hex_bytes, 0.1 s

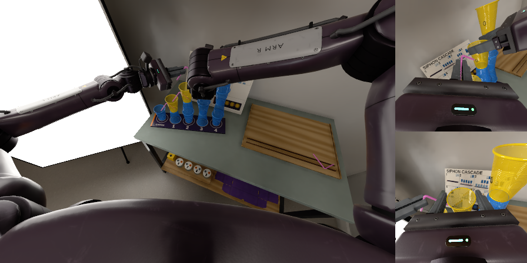R 34 308 516, 8 31 95, 100 0 -9, 68. L -65 313 525, 84 12 53, 46 38 -80, 3. Base. Camera 1419, 0 83 56, 100 0 0

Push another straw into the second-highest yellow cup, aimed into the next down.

80080080080080080061E7F381780E7E780A7FEFF2800800800
